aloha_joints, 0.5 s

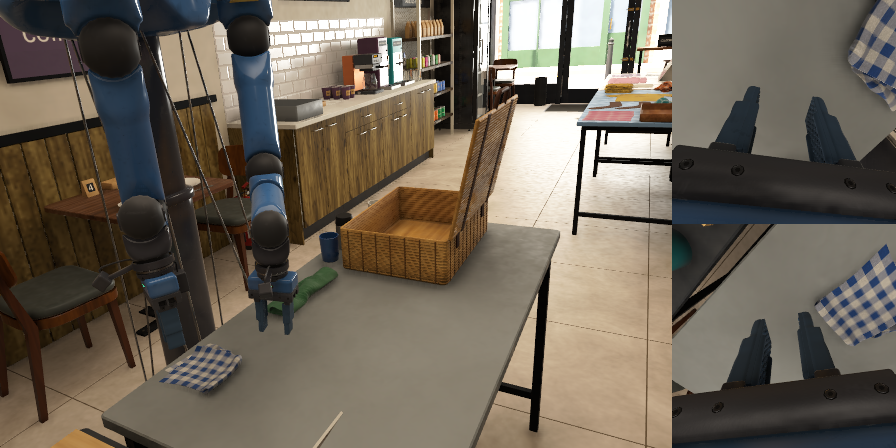R joints 39 -12 125 3 -105 -98, 316 -396 967, 13 -5 -99, -85 50 -14, 29. L joints -52 22 68 3 -91 159, 367 -172 876, -6 -2 -100, -95 -29 6, 46. Torso joints 797. Base. Camera 997 -924 1451, -49 80 -34, 87 50 -7
[-0.905, 0.381, 1.183, 0.061, -1.587, 2.773, 0.49, 0.687, -0.213, 2.183, 0.049, -1.834, -1.711, 0.31, 0.797, 0.000, 0.000, 0.000]

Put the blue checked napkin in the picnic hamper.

[-0.922, 0.428, 1.093, 0.063, -1.542, 2.773, 0.49, 0.688, -0.212, 2.181, 0.050, -1.834, -1.712, 0.31, 0.797, 0.000, 0.000, 0.000]
